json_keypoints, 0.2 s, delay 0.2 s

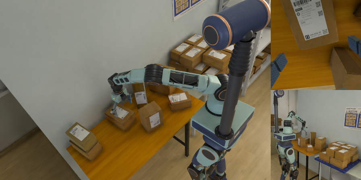R 569 294 918, 1 1 -100, 12 -99 0, 138. Base. Camera -332 771 2027, 60 -41 -68, -67 -72 -16
{"arm": {"points": [567.9, 293.7, 1038.5, 558.8, 372.7, 918.8, 578.6, 215.9, 918.1]}, "base": [0.0, 0.0, 0.000]}

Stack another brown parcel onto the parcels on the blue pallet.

{"arm": {"points": [625.6, 287.2, 994.0, 616.4, 374.9, 880.6, 634.7, 218.4, 868.2]}, "base": [0.0, -0.1, 0.000]}
